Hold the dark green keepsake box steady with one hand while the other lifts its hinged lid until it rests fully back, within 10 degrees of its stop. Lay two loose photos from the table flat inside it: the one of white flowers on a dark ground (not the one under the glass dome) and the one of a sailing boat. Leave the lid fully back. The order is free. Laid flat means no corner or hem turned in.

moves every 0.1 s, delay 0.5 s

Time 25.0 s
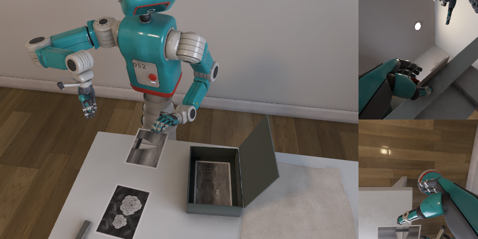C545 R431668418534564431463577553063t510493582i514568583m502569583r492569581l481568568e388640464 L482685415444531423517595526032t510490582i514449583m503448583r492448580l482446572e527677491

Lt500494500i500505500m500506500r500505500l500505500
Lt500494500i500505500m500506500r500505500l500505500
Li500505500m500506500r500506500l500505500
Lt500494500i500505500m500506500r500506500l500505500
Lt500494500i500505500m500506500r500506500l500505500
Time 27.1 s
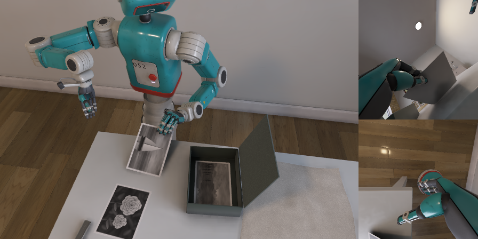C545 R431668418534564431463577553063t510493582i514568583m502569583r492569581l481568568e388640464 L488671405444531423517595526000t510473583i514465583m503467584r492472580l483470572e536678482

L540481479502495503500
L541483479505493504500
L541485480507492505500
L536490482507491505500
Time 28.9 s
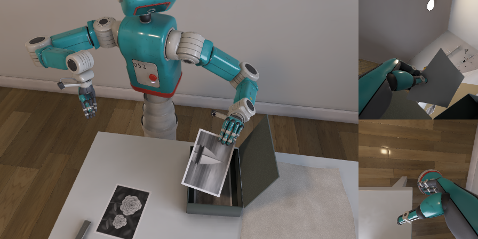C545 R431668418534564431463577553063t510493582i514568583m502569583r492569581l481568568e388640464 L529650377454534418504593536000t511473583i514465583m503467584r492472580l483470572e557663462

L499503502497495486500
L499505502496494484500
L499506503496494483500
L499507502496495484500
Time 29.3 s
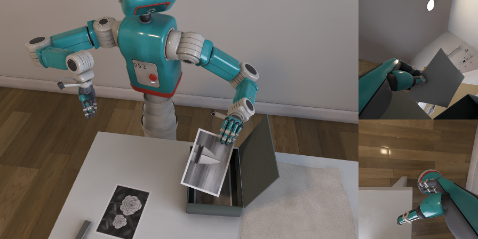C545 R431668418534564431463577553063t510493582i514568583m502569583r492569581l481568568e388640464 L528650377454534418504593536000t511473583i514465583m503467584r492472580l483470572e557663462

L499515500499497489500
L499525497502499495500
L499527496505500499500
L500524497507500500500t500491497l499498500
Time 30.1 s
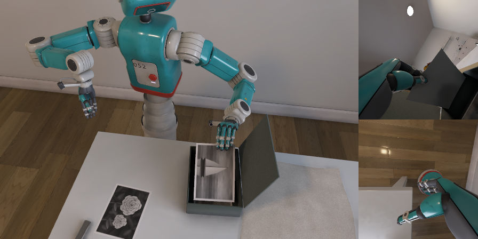C545 R431668418534564431463577553063t510493582i514568583m502569583r492569581l481568568e388640464 L528658377477541412532589533000t510473583i514465583m503467584r492472580l483470572e556665464

L499510503516492503500t500513500i500487499m500488500r500487500l500488499
L499508502517491503500t500522500i500479499m500481500r500478500l499479498
L498507501517491503500t500527499i500475499m500474500r501475500l499478497
L498507501516492502500m500481499r501484500l500484496
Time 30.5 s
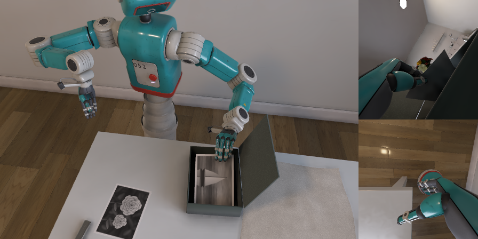C545 R431668418534564431463577553063t510493582i514568583m502569583r492569581l481568568e388640464 L528668376478552417532584544000t510474583i514465583m502465583r491468581l482467573e556665464

L499506501514493502500i500491499m500489499r500489499l501490496
L499504501512494502500i500496499r500494499
hold
L500500501502499500500
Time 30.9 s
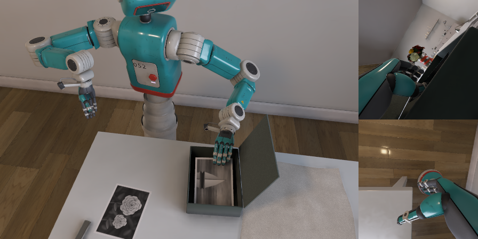C545 R431668418534564431463577553063t510493582i514568583m502569583r492569581l481568568e388640464 L528673378484569429523572565027t510487583i514450584m502451583r491451581l481451573e558661463

hold
hold
hold
hold
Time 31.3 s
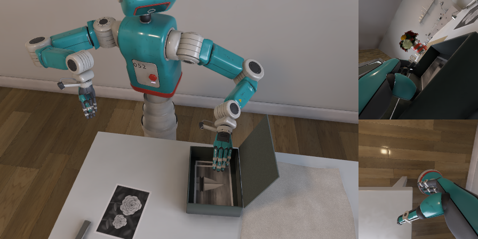C545 R431668418534564431463577553063t510493582i514568583m502569583r492569581l481568568e388640464 L528677378488582444513557581064t510506582i514432583m502431583r492432581l482433568e560658459

hold
L500498501
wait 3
L500491501
L500481501t500494501i500505501m500506500r500506500l500504502
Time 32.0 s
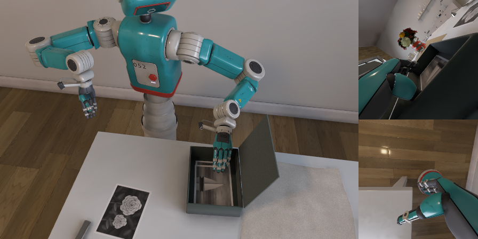C545 R431668418534564431463577553063t510493582i514568583m502569583r492569581l481568568e388640464 L528677378489583445512556582064t510507581i514431582m502431583r492431580l482432568e560657459

L499473500t500485501i500514501m500512500r500512500l500510504
L497471500500500501500r500511500
L486477497500498507500t500489500i500511500m500511500r500511500l500508502e501491484
L474487494500496514500t500498500i500500499m500502500r500506500l500505501e497498477
L466496492499495517500t500495500i500502500m500504500r500504500l500504500e494503473
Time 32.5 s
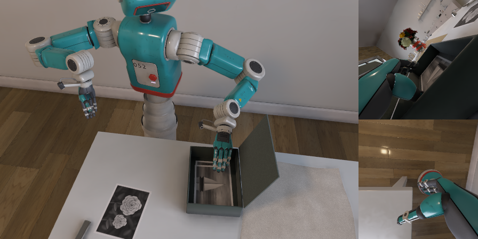C545 R431668418534564431463577553063t510493582i514568583m502569583r492569581l481568568e388640464 L528675378489583445512556582064t510507581i514431582m502431583r492431580l482432568e561656459

L464501492499495518500t500497500i500501500m500501500r500502500
L464504492500495518500t500494499i500503500
L463506492500496518500m500501499
L460507491501496518500t500501500m500502500
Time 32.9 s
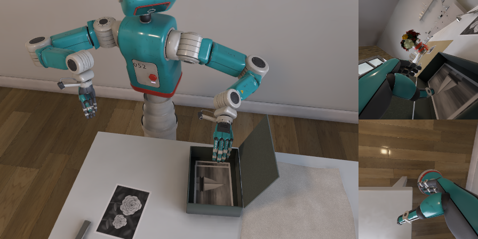C545 R431668418534564431463577553063t510493582i514568583m502569583r492569581l481568568e388640464 L525665377486583446509556582039t510493582i514445583m502443583r492443580l482442572e562652455

L457508490502496518500
L456508488503495517500
L457509487504495517500
L457509486506494516500t500501500
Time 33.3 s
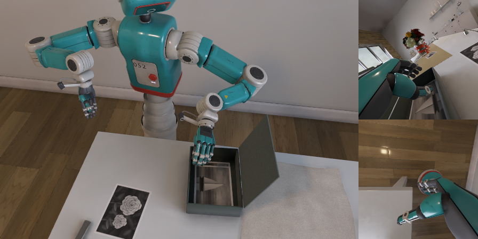C545 R431668418534564431463577553063t510493582i514568583m502569583r492569581l481568568e388640464 L510665372470577443488556582032t510489582i514447583m502446583r492448581l482446572e558655444

L457510485507494515500
L458512484508493515500
L459513484508492514500
L463515485508492512500e456497490
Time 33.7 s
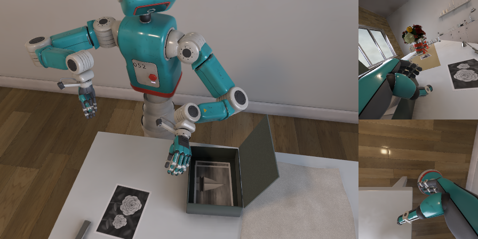C545 R431668418534564431463577553063t510493582i514568583m502569583r492569581l481568568e388640464 L493668367455568442469548582032t510489582i514448583m502448583r492448581l482446572e542671436

L469516488508493511500e467492490
L480514492505495508500e479492492
L489510496503497505500e488495495
L496505499e494497497
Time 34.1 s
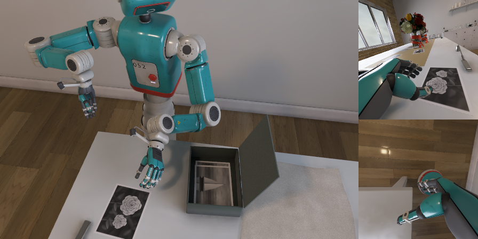C545 R431668418534564431463577553063t510493582i514568583m502569583r492569581l481568568e388640464 L474673360445562444452531582032t510490582i514448583m502448583r492448581l482446572e520678430

L500502500500499501500e498498498
L501500501
hold
hold
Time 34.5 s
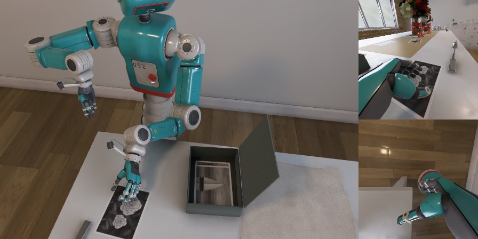C545 R431668418534564431463577553063t510493582i514568583m502569583r492569581l481568568e388639464 L461679355441559445440514579032t510490582i514448583m502448583r492448581l482446572e506676426

hold
hold
L502499501
L503499501
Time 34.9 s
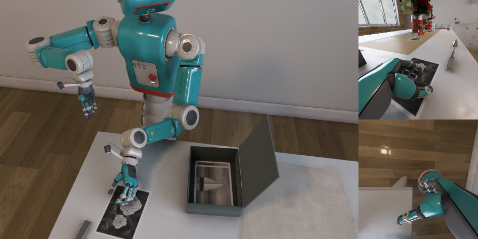C545 R431668418534564431463577553063t510493582i514568583m502569583r492569581l481568568e388639464 L459681354441558444439512578032t510490582i514448583m502448583r492448581l482446572e505676426

hold
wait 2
L501502501
L501505501
L501506505
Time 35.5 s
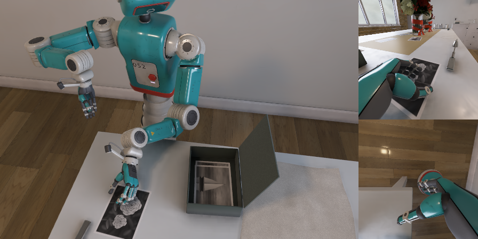C545 R431668418534564431463577553063t510493582i514568583m502569583r492569581l481568568e388639464 L460681354441558444439512578032t510490582i514448583m502448583r492448581l482446572e505676426

L501504511
L502502518501501500500l496502501
L504501523l495503501
L504501529r499503499l494503501
L504501534500501501500r498503499l494504501
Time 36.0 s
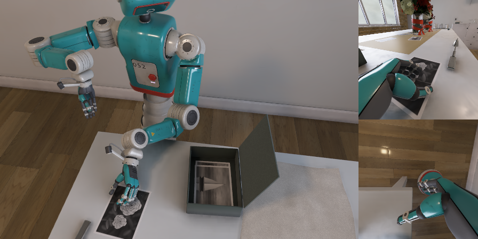C545 R431668419534564431463577553063t510493582i514568583m502569583r492569581l481568568e388639464 L460682354441558444439513578032t510490582i514448583m502448583r492448581l484445572e505676426

L503501540500502501500r498503499
L503501544r498503500
L503501547501501500500l494503501
L502501548501502500500l493503501
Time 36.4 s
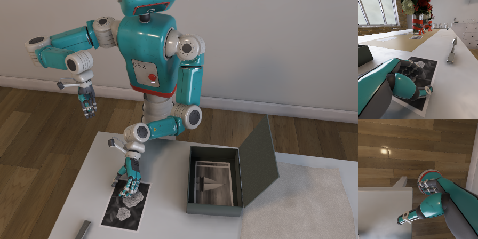C545 R431668418534564431463577553063t510493582i514568583m502569583r492569581l481568568e388640464 L461682362441559445440513579032t510490582i514448583m503448583r493446581l485445572e508679430

L501501548501502501500
L501501547l493503500
L500501543501501501500l492503500
L499501537
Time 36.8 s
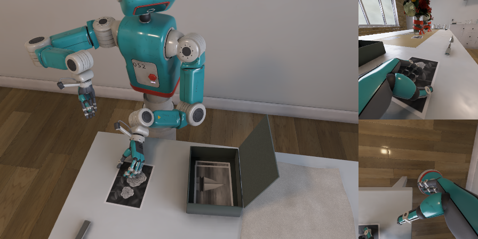C545 R431668418534564431463577553063t510493582i514568583m502569583r492569581l481568568e388640464 L462682378440558446441513580032t510490582i514448583m502448583r492448580l485446572e512684440

L499501531501501501500r500501500l492503500
L500501526501501501500
L500501518r500500501
L500501509r501499500
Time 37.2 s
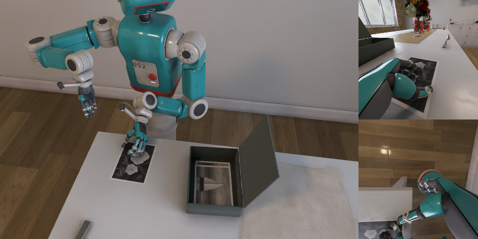C545 R431668418534564431463577553063t510493582i514568583m502569583r492569581l481568568e388640464 L462682398439558447443513581032t510490582i514448583m502448583r491449580l484446572e515688453

hold
Lr501499500
Lr500499500l492503501
L501499501500500500500
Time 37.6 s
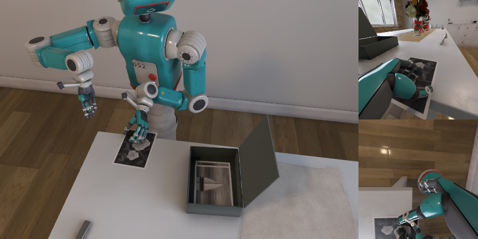C545 R431668418534564431463577553063t510493582i514568583m502569583r492569581l481568568e388640464 L461682409438559448444513582032t510490582i514448583m502448583r491449580l483447572e516688462

L501496501l492504501
L500493501500501500500l492503500e499500492
L501493503495503497500l495502500e505500491
L503494504489505493500l499499500e512499493
L505495505486506490500l504497500
L505495505485507490500l505497500
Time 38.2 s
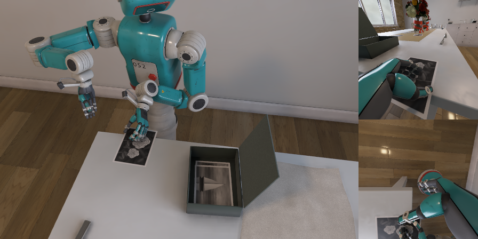C545 R431668418534564431463577553063t510493582i514568583m502569583r492569581l481568568e388640464 L461682410438559448444513582032t510490582i514448583m502448583r492448580l482447572e516688463

L504496506485507490500
L504497506486507490500l503499500
L505498505486507489500
L505498505485507489500
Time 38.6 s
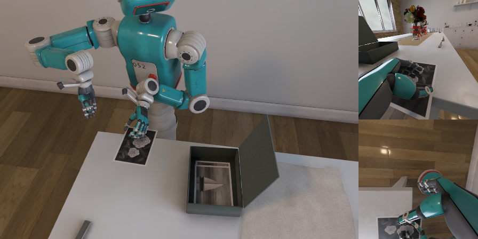C545 R431668418534564431463577553063t510493582i514568583m502569583r492569581l481568568e388640464 L462679411439558446448522583032t510490582i514448583m502448583r492448580l476449572e518688461

L505499506485506490500
L505499507485506490500
L505499506485507490500
L505500506485507490500e516491490
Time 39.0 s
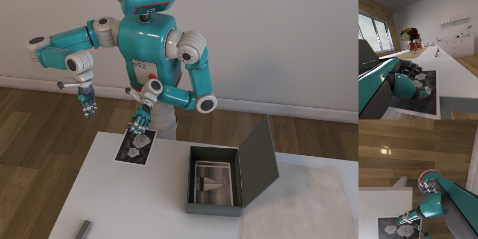C545 R431668418534564431463577553063t510493582i514568583m502569583r492569581l481568568e388640464 L463678413442555440462546580032t510490582i514448583m502448583r492448580l481446572e525687460

L506501507486506490500e515491490
L506502507485506489500
L507503507485506489500
L507504508485505489500
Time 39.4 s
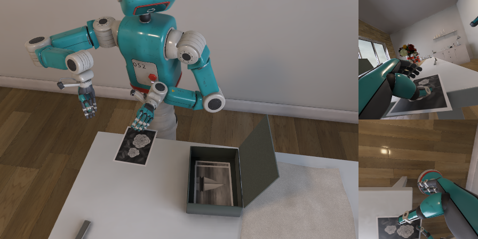C545 R431668418534564431463577553063t510493582i514568583m502569583r492569581l481568568e388640464 L465677415444551434478568570032t510490582i514448583m502448583r492448580l482446572e532684458

L509507510485504489500
L510511511486504489500
L510516509488503490500
L509519506491502492500
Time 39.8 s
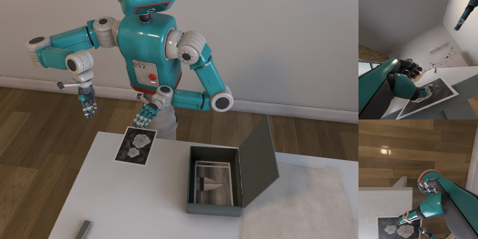C545 R431668418534564431463577553063t510493582i514568583m502569583r492569581l481568568e388640464 L468677417445544429496583555032t510490582i514448583m502448583r492448580l482446572e539680455

L505513504495501495500
L502505502
hold
hold
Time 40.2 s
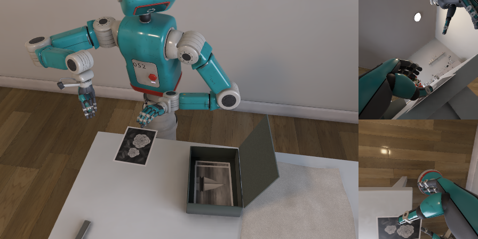C545 R431668418534564431463577553063t510493582i514568583m502569583r492569581l481568568e388640464 L471680421447537424514592536032t510490582i514448583m502448583r492448580l482446572e545676454

hold
hold
L500500500
L499500500
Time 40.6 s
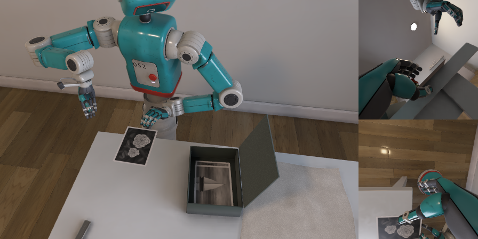C545 R431668418534564431463577553063t510493582i514568583m502569583r492569581l481568568e388640464 L473686422448535422522594527032t510490582i514448583m502448583r492448580l482446572e546675454

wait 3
L500499495
L500497491499499500500
L500497489499499499500
L499497490
L500498493
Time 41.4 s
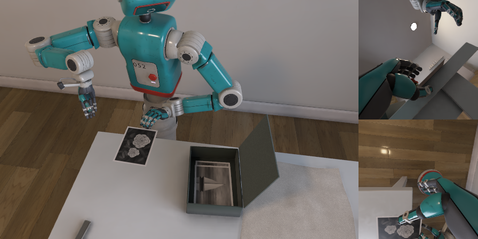C545 R431668418534564431463577553063t510493582i514568583m502569583r492569581l481568568e388640464 L473686422448535422522594528032t510490582i514448583m502448583r492448580l482446572e546675454

L500499498
hold
Lt500495500i500505500m500506500r500505500l500503500
hold
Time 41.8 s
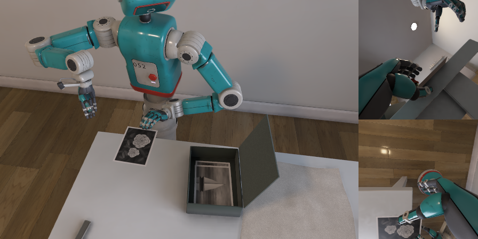C545 R431668418534564431463577553063t510493582i514568583m502569583r492569581l481568568e388640464 L473685419449535421522594527032t510490582i514448583m502448583r492448580l482446572e546675452

Lt500495500i500505500m500506500r500505500l500503500
Lt500495500i500505500m500506500r500505500l500503500
Lt500495500i500505500m500506500r500505500l500503500
Lt500495500i500505500m500506500r500505500l500503500
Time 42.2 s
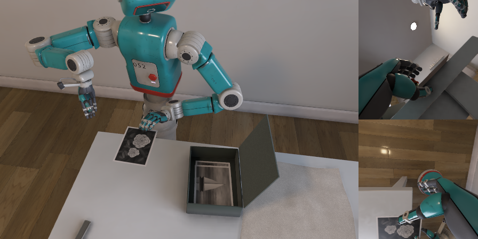C545 R431668418534564431463577553063t510493582i514568583m502569583r492569581l481568568e388640464 L473685417449535421523594527032t510490582i514448583m502448583r492448580l482446572e546675451

Lt500495500i500505500m500506500r500505500l499503500
Lt500495500i500505500m500506500r500505500l499503500
Lt500495500i500505500m500506500r500505500l500504500
Lt500495500i500505500m500506500r500505500l500505500
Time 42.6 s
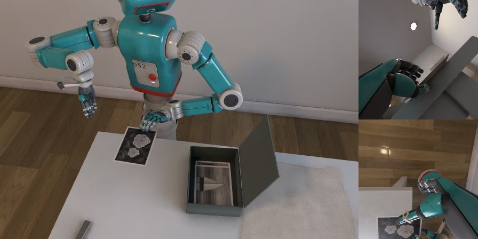C545 R431668418534564431463577553063t510493582i514568583m502569583r492569581l481568568e388640464 L473685417449535421523594527019t510484582i514455583m502456583r492454580l482450572e546675451

Lt500494500i500506500m500506500r500505500l500506500
Lt500494499i500506499m500506499r500505500l500506500
Lt500493499i500506498r500505500l500506500
Lt500492499i500506498r500506500l500506500
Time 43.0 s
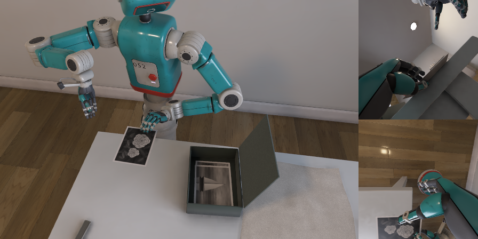C545 R431668418534564431463577553063t510493582i514568583m502569583r492569581l481568568e388640464 L473685417449535421523594527006t510478582i514461583m502464583r492461580l482454572e546675451

Lt500494498i499503499l501508500
Lt501493498m501505498
L501499500t500491497i499505498
L502494498
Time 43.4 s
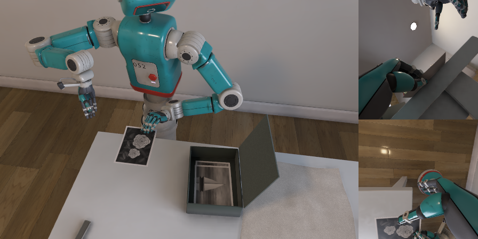C545 R431668418534564431463577553063t510493582i514568583m502569583r492569581l481568568e388640464 L473685417449535421523594527000t510475583i514466583m502468584r492467581l482461573e546675451

L503488494
L505482490
L508477486
L510474482
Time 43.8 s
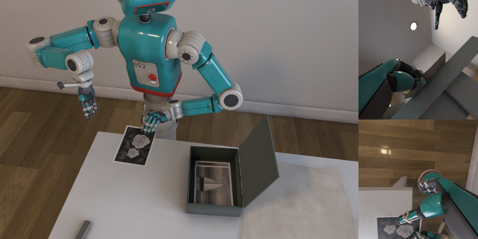C545 R431668418534564431463577553063t510493582i514568583m502569583r492569581l481568568e388640464 L473685417449535421523594527000t510475583i514466583m501469584r491471581l482469573e546675451

L512472477
L517470472
L522470467499500500500
L528476464498501500500
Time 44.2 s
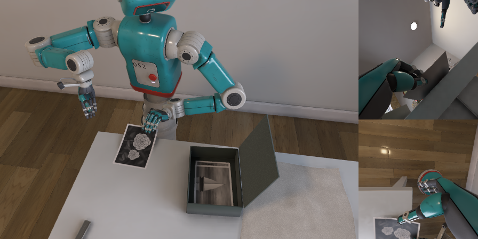C545 R431668418534564431463577553063t510493582i514568583m502569583r492569581l481568568e388640464 L474679414449535421523594527000t510475583i515467583m501469584r492472581l483470573e548673450

L534482462497501500500
L539485464
L542485467499498501500
L545484473501496503500
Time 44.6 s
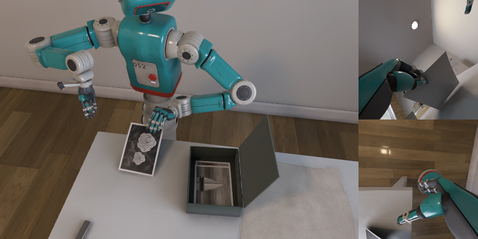C545 R431668418534564431463577553063t510493582i514568583m502569583r492569581l481568568e388640464 L480667403449535421523594527000t510475583i515467583m501469584r492472581l483470573e553664444

L548483479502494505500
L549482486504491507500e500463506
L548482492505489508500e498466508
L537487496504491507500e497476505
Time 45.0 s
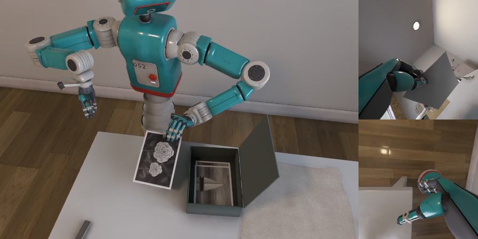C545 R431668418534564431463577553063t510493582i514568583m502569583r492569581l481568568e388640464 L495660387448533421523594524000t510475583i515467583m501469584r492472581l483470573e560645439

L523494499503494505500e499489504
L516497500503495503500e503499508
L515497500502495503500e508509516
L510497501501497502500e508513515
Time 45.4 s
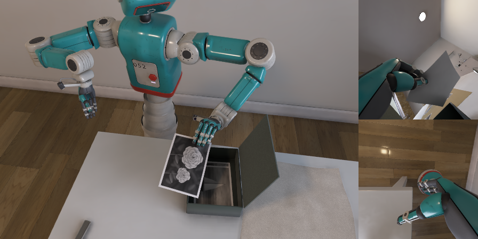C545 R431668418534564431463577553063t510493582i514568583m502569583r492569581l481568568e388640464 L516653378454533417513595530000t510474583i515467583m501469584r492472581l483470573e561626440

L503499501501499501500
hold
hold
hold
